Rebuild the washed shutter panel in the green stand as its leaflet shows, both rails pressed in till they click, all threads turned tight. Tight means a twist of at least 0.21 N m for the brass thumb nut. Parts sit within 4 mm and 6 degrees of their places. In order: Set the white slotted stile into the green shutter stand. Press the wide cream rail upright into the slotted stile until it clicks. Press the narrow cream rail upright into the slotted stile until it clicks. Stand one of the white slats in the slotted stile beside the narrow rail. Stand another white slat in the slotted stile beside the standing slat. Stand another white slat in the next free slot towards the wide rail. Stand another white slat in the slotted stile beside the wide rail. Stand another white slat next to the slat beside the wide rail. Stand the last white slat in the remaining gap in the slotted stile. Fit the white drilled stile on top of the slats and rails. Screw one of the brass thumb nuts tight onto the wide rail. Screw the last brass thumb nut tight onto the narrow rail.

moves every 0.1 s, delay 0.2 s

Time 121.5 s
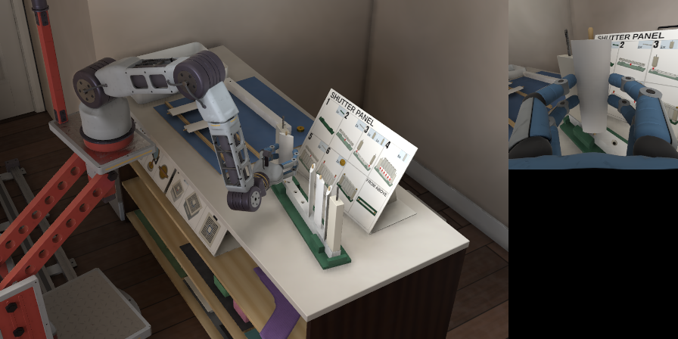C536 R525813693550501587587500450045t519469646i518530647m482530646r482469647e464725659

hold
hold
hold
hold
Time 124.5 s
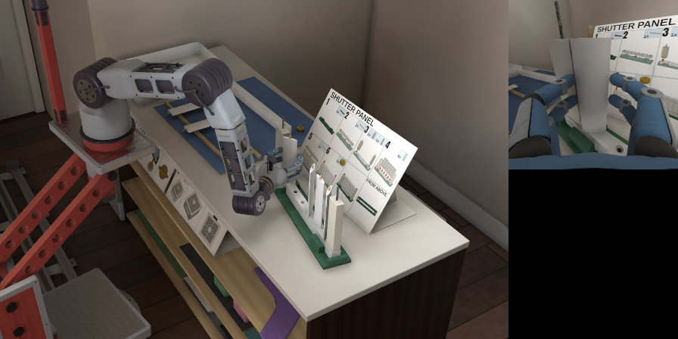C536 R528820698550499587587500450051t519466647i518533647m482533647r482466647e469732661

Rm500501500
R499500499
R499500498t499500500
R497500495
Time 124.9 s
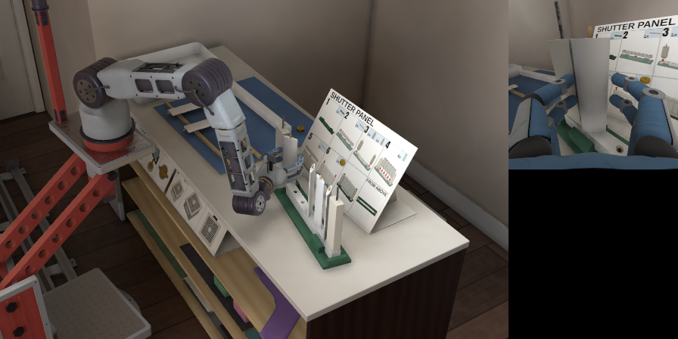C536 R528820698550499587587500450053t519465647i518535647m482534647r482466647e469732661

R494499491
R488498485
R483497481
R475496482498501502500
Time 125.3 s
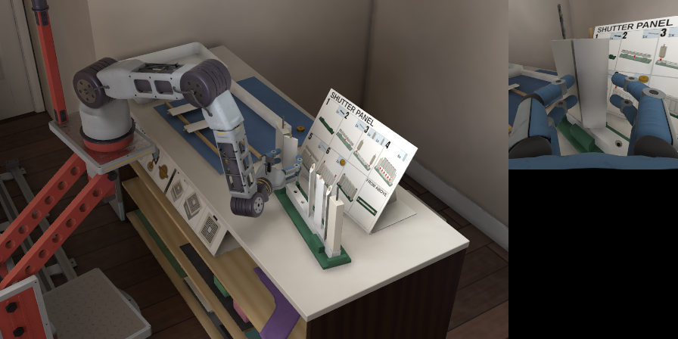C536 R526820695550500587587500450053t518465647i518535647m482535647r482466647e468732660

R469495489495502505500
R467493506492501510500
R470493523489499514500
R475492538486498519500
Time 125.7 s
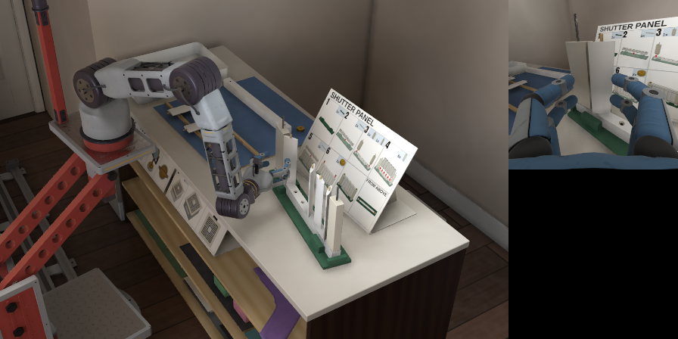C536 R515818689552505586586502448053t518465647i518535647m482535647r482466647e462727654

R477492546483497523500
R479493554480496526500
R480495557477496528500
R480498560475498528500
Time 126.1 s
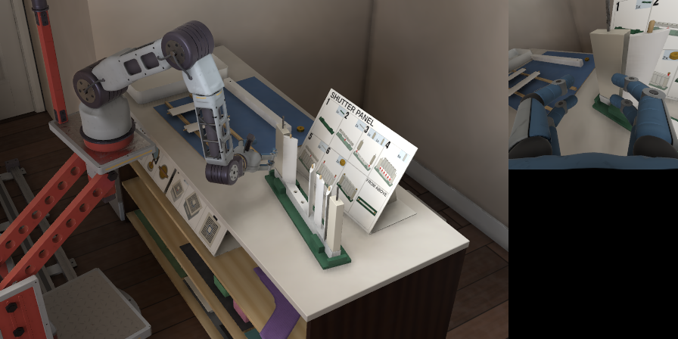C536 R505816705544536583584515449053t518465647i518535647m482535647r482466647e457706665

R480500560474499527500
R478503559474501524500
R477506558474502521500
R475508555476503516500
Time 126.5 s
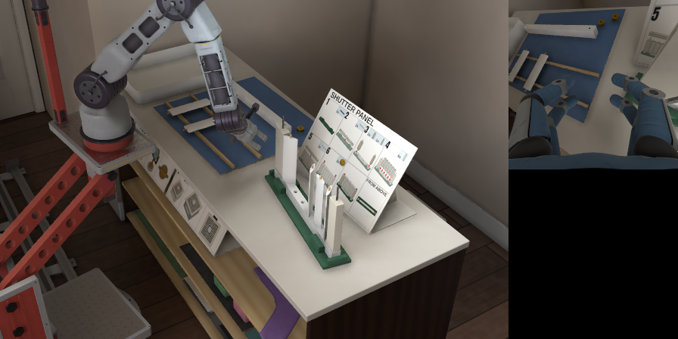C536 R496817728521574564577528443053t518465647i518535647m482535647r482466647e452684694

R477509552478504512500
R476509550481505508500
R478509551483505505500
R476509552486505503500
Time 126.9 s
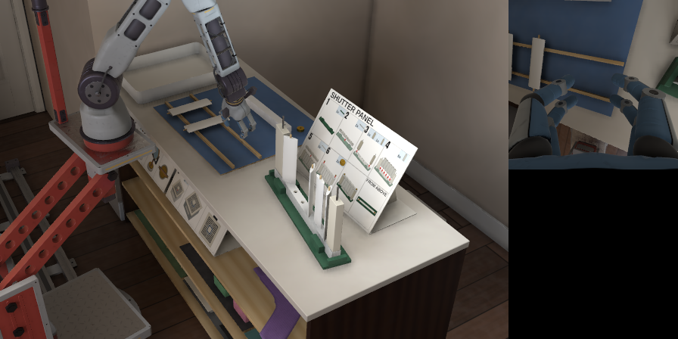C536 R486820749506593536569523431053t518465647i518535647m482535647r482466647e445676720

R474509554489505503500
R471510555491506503500
R471511556492506502500
R471512556493505502500
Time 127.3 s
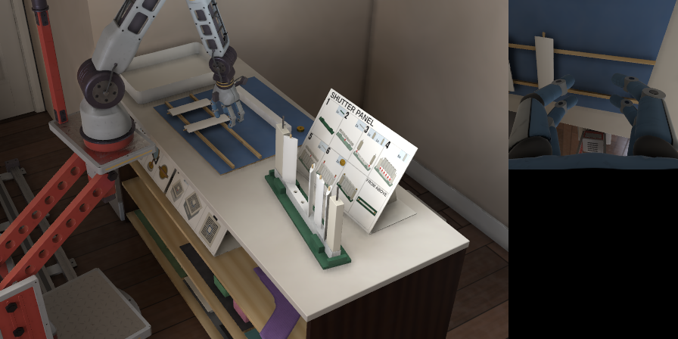C536 R476824770503598518563512424053t518465647i518535647m482535647r482466647e440676741

R472513554493505502500
R474515548493505502500
R478518538493504502500
R484520527494503501500
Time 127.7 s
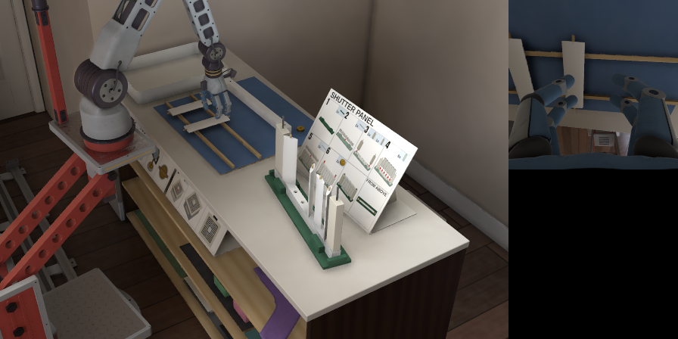C536 R465829792502600508558505419053t518465647i518535647m482535647r482466647e435680760

R491520516496502501500
R496517507
R499512502
R500506500
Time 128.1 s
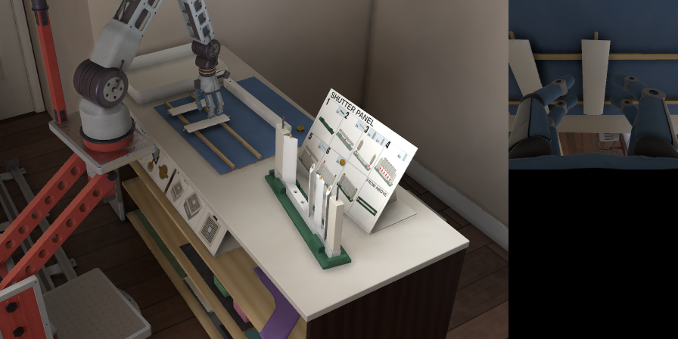C536 R459837802500600500555500417053t518465647i518535647m482535647r482466647e433687773

R500502500
hold
hold
hold
hold
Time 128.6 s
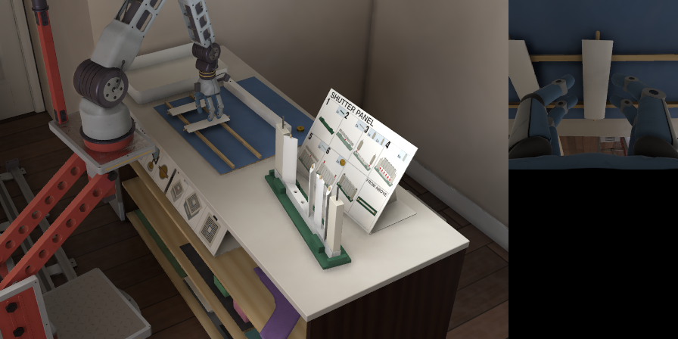C536 R458840802500600500555500416053t518465647i518535647m482535647r482466647e434689775

R501505499499502500500
R501510498499503500500
R501517498500504500500
R501520497500503500500
R501518499500502500500
R500511499
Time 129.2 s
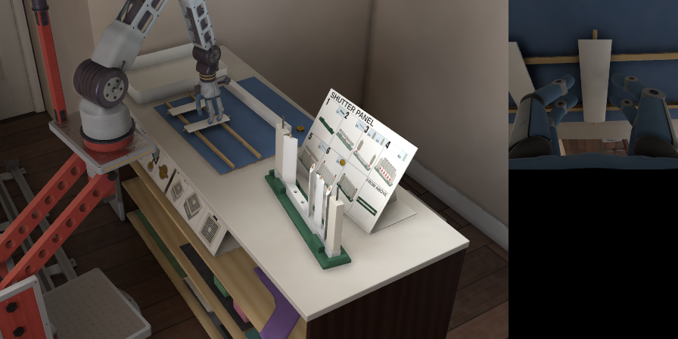C536 R459843802500600500552500415053t518465647i518535647m482535647r482466647e436692777

R500504500
hold
hold
Rt500502500i500498500m500498500r500502500
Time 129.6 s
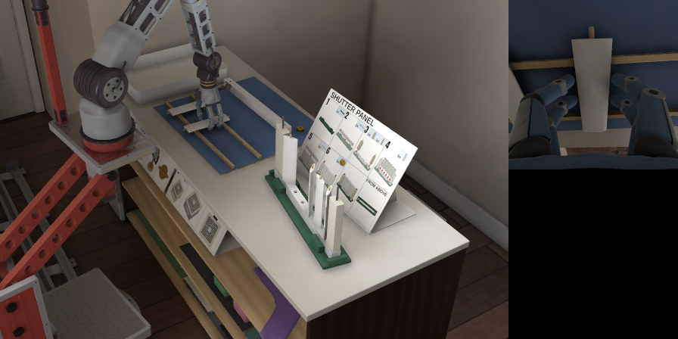C536 R459848801500600500551500414053t518465647i518535647m482535647r482466647e439696779

Rt500505500i500495500m500495500r500506500
Ri500495500
Rt500501500i500499500m500499500r500502500
Rt500504499i500494499m500494499r500506498
Rt500507498i500489497m500489497r500511497
Rm500489498
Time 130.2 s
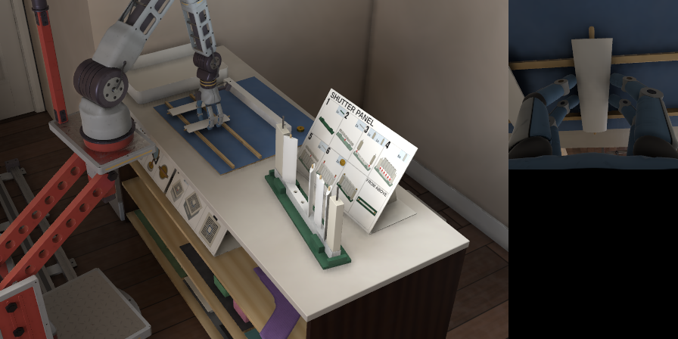C536 R459848801500600500551500414047t518469647i518532647m482532647r482469647e439696779

Ri500490498
Ri500491498
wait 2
R500499500
R500497500
R501491499
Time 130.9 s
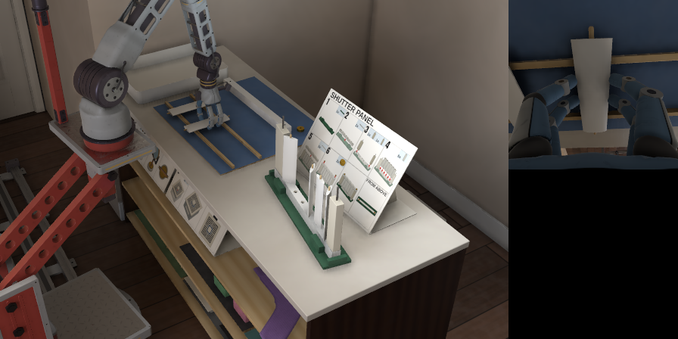C536 R459848801500600500551500414044t518470646i518531646m482531646r482470646e439696779

R502485497501500500500
R506480491504499499500
R510478483506498499500
R516478472506497498500
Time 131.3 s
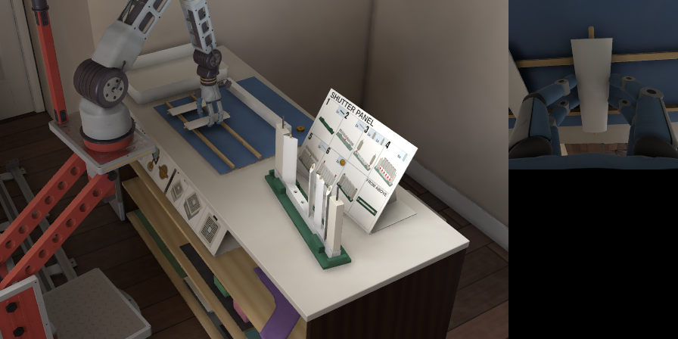C536 R460844800500600501551501414044t518470646i518531646m482531646r482470646e438693777

R520480464506497498500
R523483457506496498500
R525484453505496498500
R526485451505495497500
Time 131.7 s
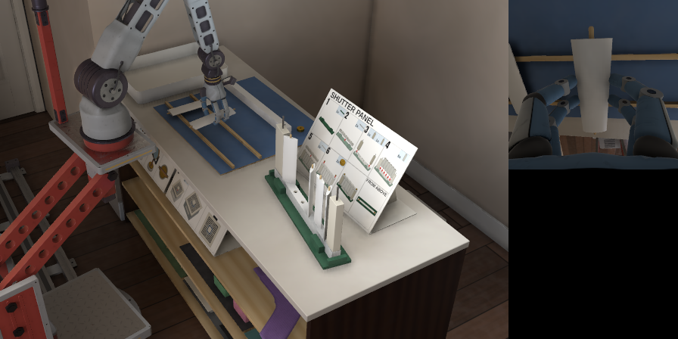C536 R466836789503599510554507416044t518470646i518531646m482531646r482470646e439685765

R525486451506495497500
R522488455508495498500
R520489459509495498500
R519490460511495498500
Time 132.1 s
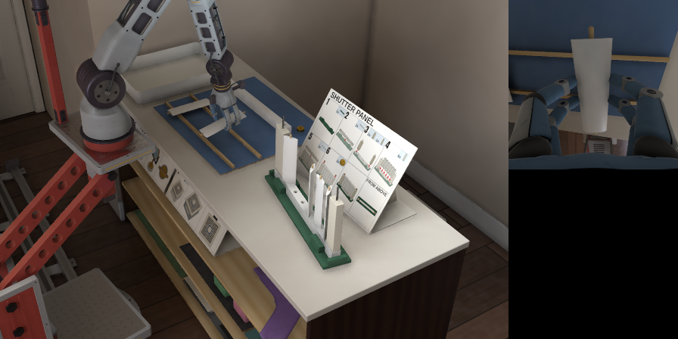C536 R477829770505598518559511420044t518470646i518531646m482531646r482470646e443680747

R519489458513495496500
R519489458516495493500
R519489460517495491500
R518490463517496489500
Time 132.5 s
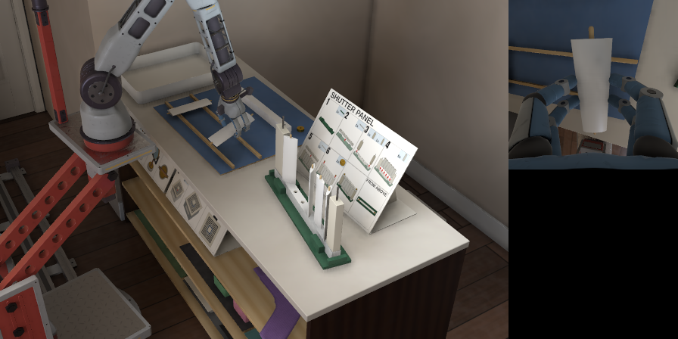C536 R484825753507594534565522427044t518470646i518531646m482531646r482470646e447678729

R517490465515497487500
R515491465514498486500
R513492466514498485500
R511493466513499485500
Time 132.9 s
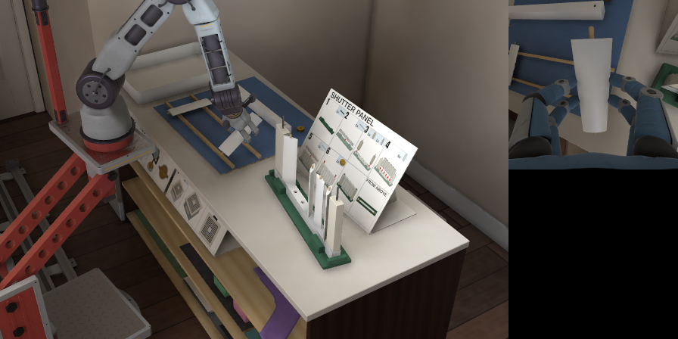C536 R492820739519582555572526436044t518470646i518531646m482531646r482470646e450679711

R510493466512500484500
R509494464512500484500
R508495463512500484500
R508496462512501484500
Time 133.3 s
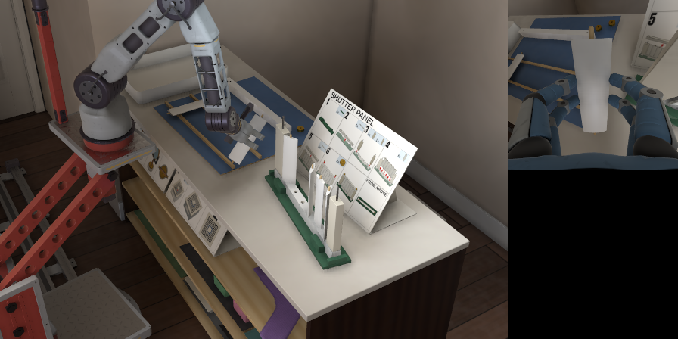C536 R497817725534565568578521441044t518470646i518531646m482531646r482470646e452684694

R509496462512501484500
R514497460513501484500
R521498458513501484500
R526499455512501485500
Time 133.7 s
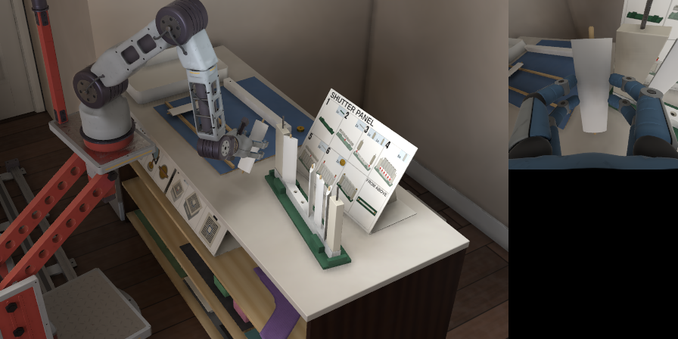C536 R500815710547544577581513443044t518470646i518531646m482531646r482470646e453693675

R529500452512501486500
R529500451511500487500
R528501451510499489500
R528500458508499491500
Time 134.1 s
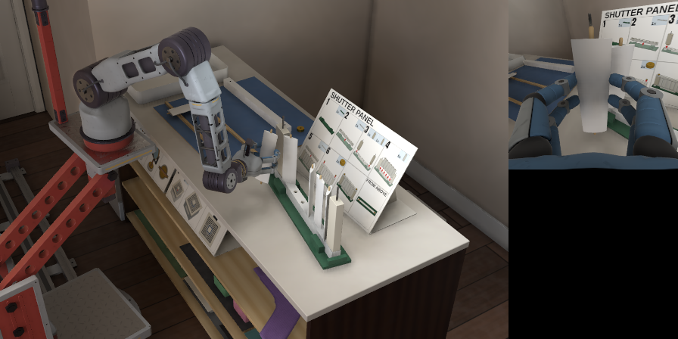C536 R511813692554520582583506444044t518470646i518531646m482531646r482470646e455708660

R530500469507499492500
R529499485505499494500
R524500498503499496500
R517501508502500497500
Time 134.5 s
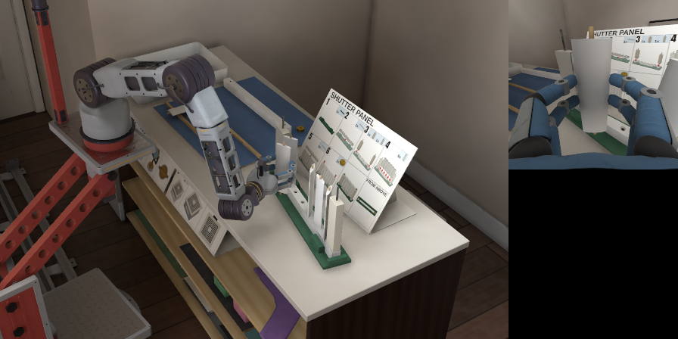C536 R523813676553504585585501447044t518470646i518531646m482531646r482470646e458724651

R513502513
R509502514
R506501509
R502501505
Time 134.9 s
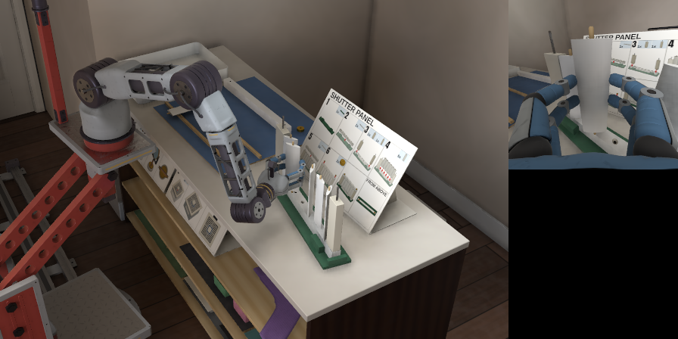C536 R529813680553500585585500447044t518470646i518531646m482531646r482470646e462729653

hold
hold
hold
hold
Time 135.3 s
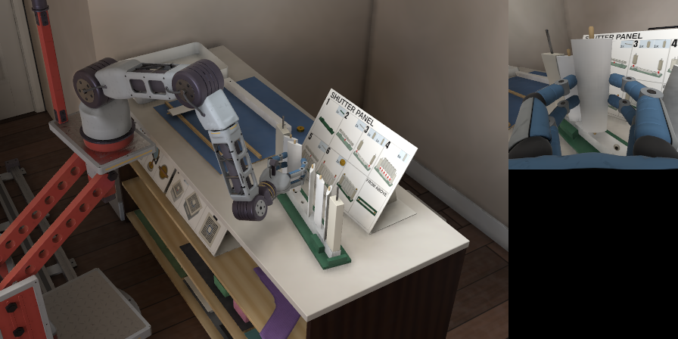C536 R530813681553500585585500447044t518470646i518531646m482531646r482470646e463729655

hold
R502501502
R504503505500500501500
R506505508
R505506508
R503507505
R501508502
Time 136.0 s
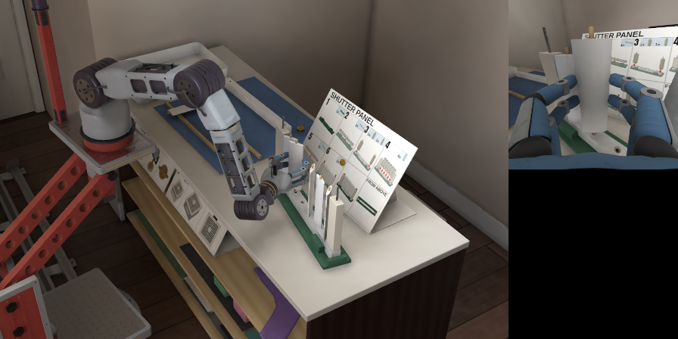C536 R532814683553501585585500447044t518470646i518531646m482531646r482470646e464730656

R500510500
R500510501
R500508500
R500506500
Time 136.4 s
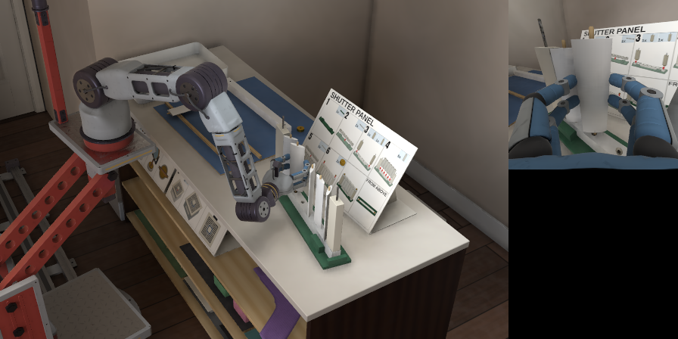C536 R532818684553501585585500447044t518470646i518531646m482531646r482470646e466733656

hold
hold
hold
hold
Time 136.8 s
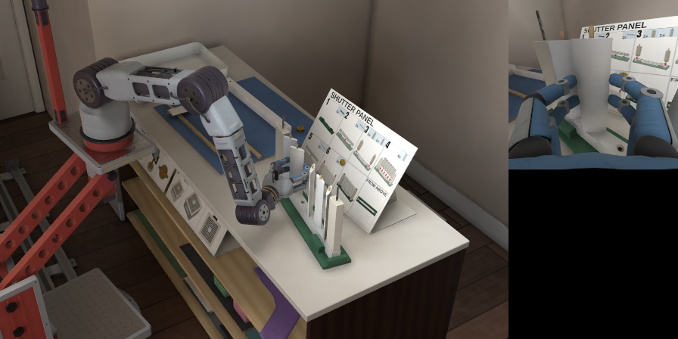C536 R532820685553500585585500447044t518470646i518530646m482531646r482470646e466735656

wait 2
Rt500503499i500496499m500495499r500505499
Rt500499500i500499500m500499500r500501500
Ri500501500m500501500r500499500
hold
R500501500t500499500i500501500m500501500r500499500
Ri500501500m500501500
Rt500498500i500503500m500502500r500498500
Ri500502500m500502500
Rm500502500r500498500
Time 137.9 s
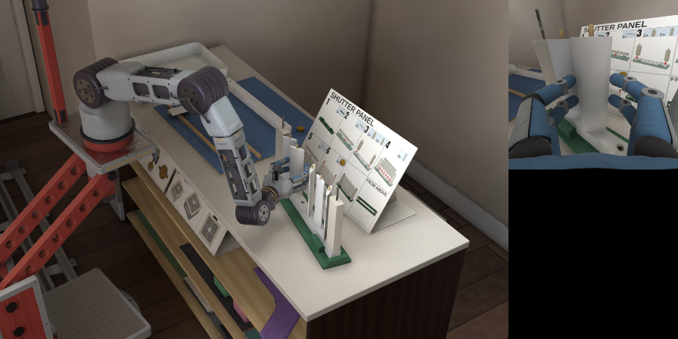C536 R532820685553501585585500447048t518467646i518532646m482532647r482468647e466735656

Rt500499500i500501500
hold
R500500499r500499500
R498500496
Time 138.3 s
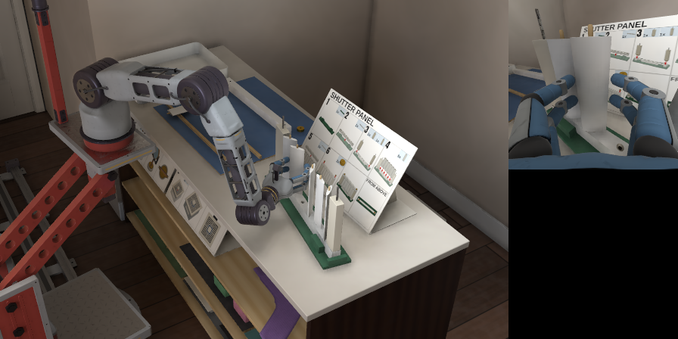C536 R532820685553501585585500447052t518466646i518534646m482534646r482466647e466735656

R496499493
R491498488
R486497484
R478497482499501501500
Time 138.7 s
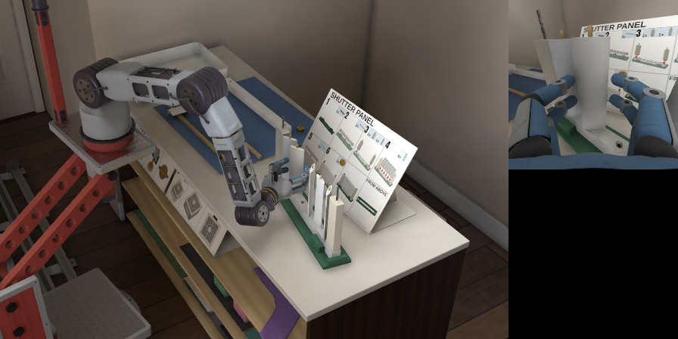C536 R532820683553501585585500447052t518466646i518534646m482534646r482465647e465735655

R471496486497501503500
R468495499495501505500
R469494517494501508500
R472494535491501512500
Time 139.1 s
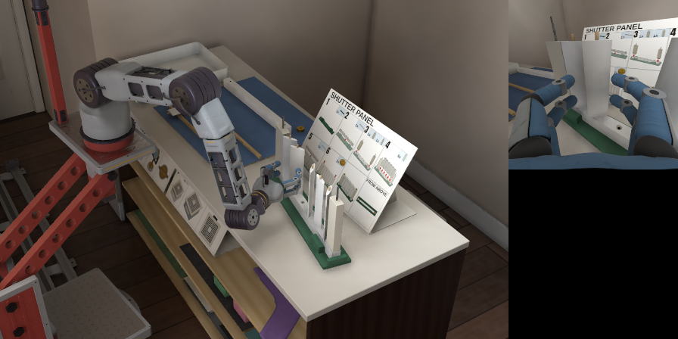C536 R524819677554503584584501446052t518466646i518534646m482534646r482465647e460731650

R474492548489500516500
R476492557486499518500
R477493562484498520500
R476494563483498521500
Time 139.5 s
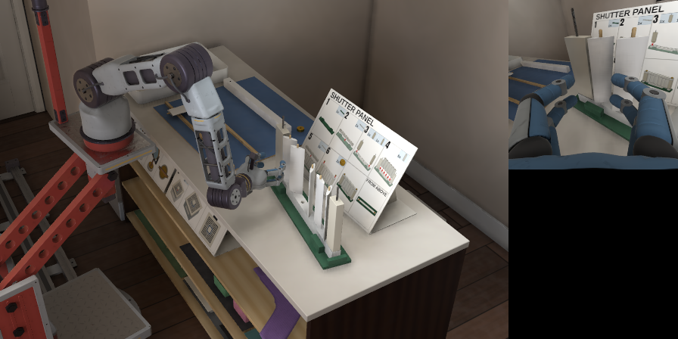C536 R512817688554521582583507444052t518466646i518534646m482534646r482465647e456714656

R476496563482498522500
R476498563481498522500
R476500563480499522500
R474502562479500522500
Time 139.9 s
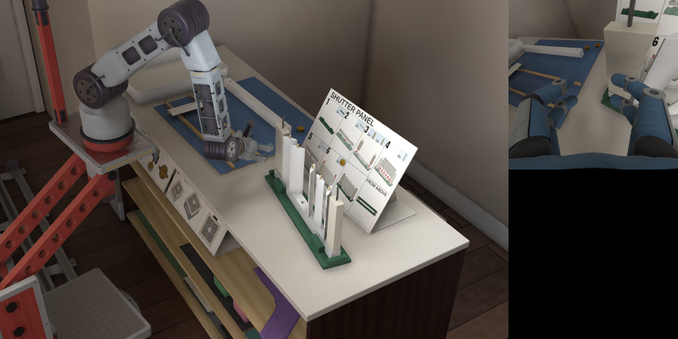C536 R502816713542552574580518443052t518466646i518534646m482534646r482465647e454692679

R472504561479501520500
R472506561479501517500
R471507560480502515500
R471507558481503511500
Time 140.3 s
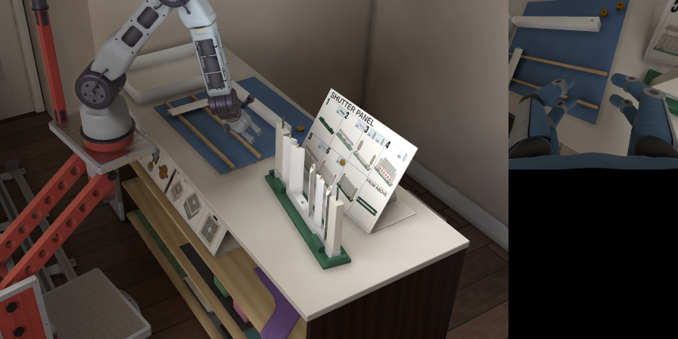C536 R491817738522580555574524437052t518466646i518534646m482534646r482465647e447677708

R471508554484504507500
R472508553487504504500
R473508552490504503500
R473507552492503502500
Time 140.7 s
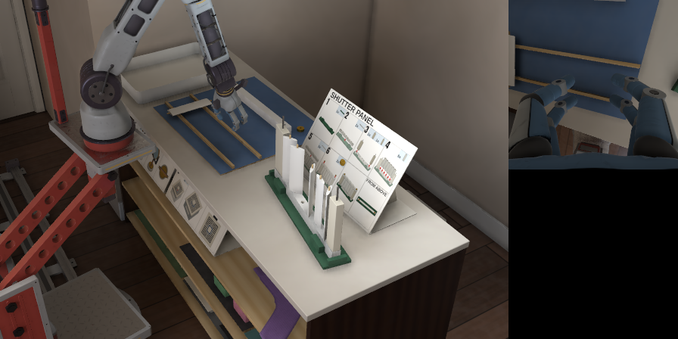C536 R479820761510594532568517428052t518466646i518534646m482534646r482465647e440673732

R471507554494504502500
R469508558496504503500
R468509561497504504500
R468509561498504505500
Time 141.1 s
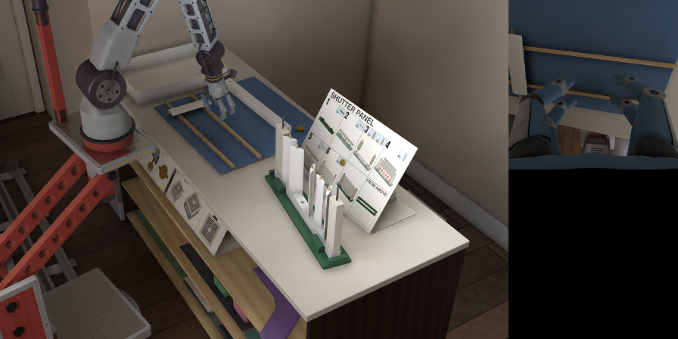C536 R468824781508598520564510424052t518466646i518534646m482534646r482465647e434675750

R468508560496504506500
R468508557495503506500
R471510553493503504500
R474512547492503502500
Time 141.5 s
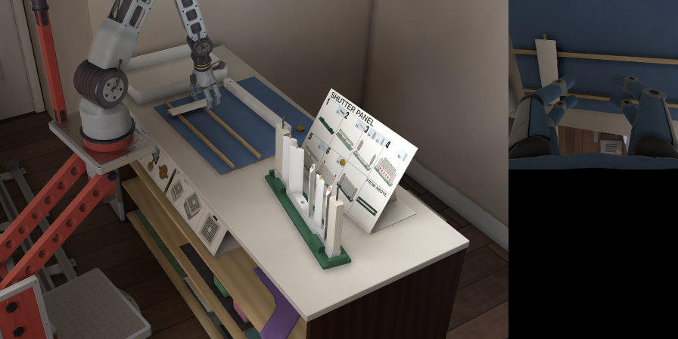C536 R455827806503599515559510420053t518466646i518534646m482534646r482465647e427679767

R479516537492503500500
R484518527493503500500
R491518515496502500500
R496517508
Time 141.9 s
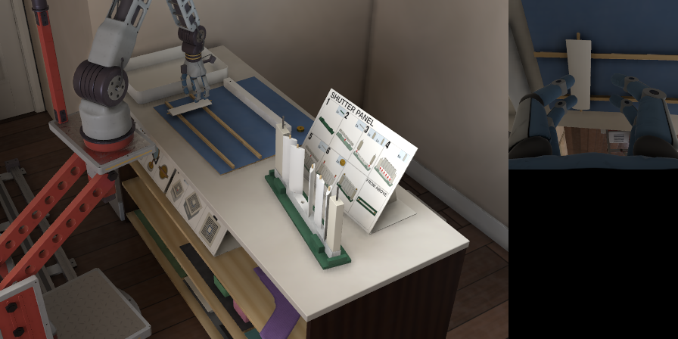C536 R444832825500600504556503417053t518466646i518534646m482534646r482465647e421687782

R499512502500501500500
R500507500
hold
hold
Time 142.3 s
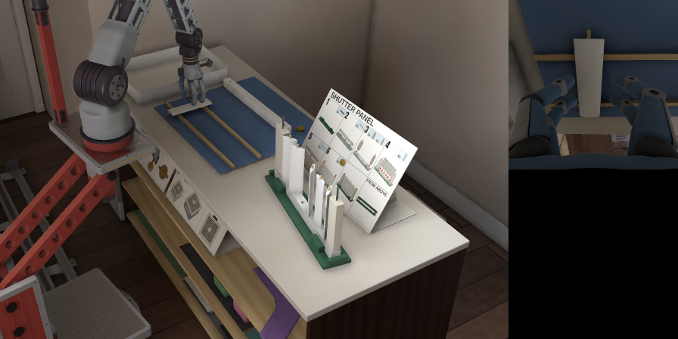C536 R441839829500600500555500416053t518466646i518534646m482534646r482465647e420693789

R500500500
hold
hold
hold
